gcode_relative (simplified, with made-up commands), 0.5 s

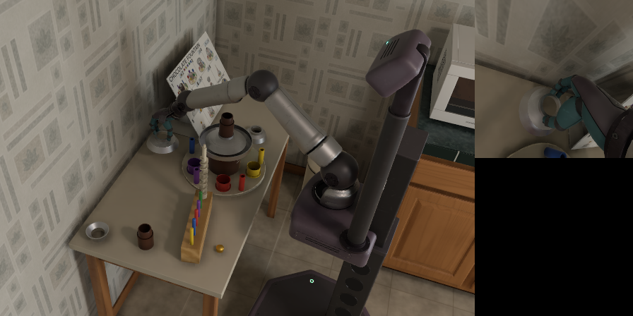R 767 -80 113, 1 0 -100, 98 -17 1, 49, tips 15 13 124, 23 78 125, 6 78 125, -10 42 57, -22 41 52. Base. Camera -116 1192 1398, 30 -68 -67, -89 -46 7

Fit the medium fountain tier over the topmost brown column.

G91 G1 X-43.1 Y-12.5 Z110.7 A-0.4 B0.3 C-1.0 S34.5
M100 (ring) -0.1 1.0 -0.9
M100 (little) -0.5 1.2 -1.2
